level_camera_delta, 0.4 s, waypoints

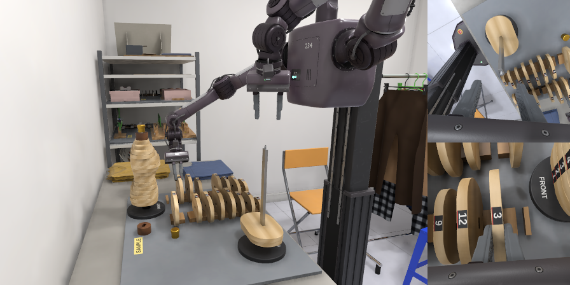R -165 466 1268, 12 87 -47, -97 0 -25, 15. L 153 112 817, 7 97 23, -96 0 28, 49. Base. Camera 580, 0 23 97, 100 0 0

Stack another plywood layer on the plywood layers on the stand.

R509418485498500504485 L500500500 B500500500
